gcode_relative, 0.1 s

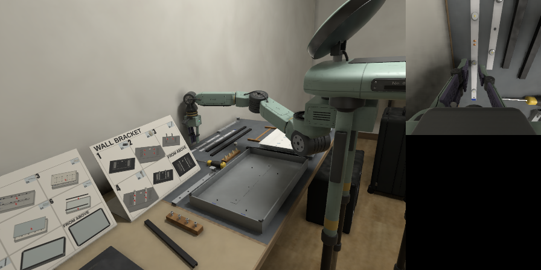R 859 -33 55, 0 0 -100, -100 -2 0, 21. Base. Camera -1 938 548, 60 -73 -34, -79 -61 -9

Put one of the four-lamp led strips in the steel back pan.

G91 G1 X-0.5 Y1.0 Z-8.9
